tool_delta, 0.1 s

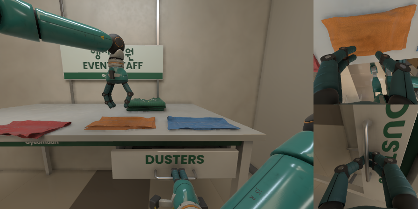R 68 303 317, 1 31 95, 0 -95 31, 0, tips 0 -4 144, 12 4 145, -12 4 145. L -161 65 439, 1 100 1, 99 0 -17, 45, tips 0 32 145, 12 -30 146, -12 -30 147. Base. Head 0 9. Camera 958, 0 15 99, 100 0 0

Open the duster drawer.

R501497485500500500500t500521487i500486493m500484491 L499500499500500500501t500500500i500500500m500500500 E499500
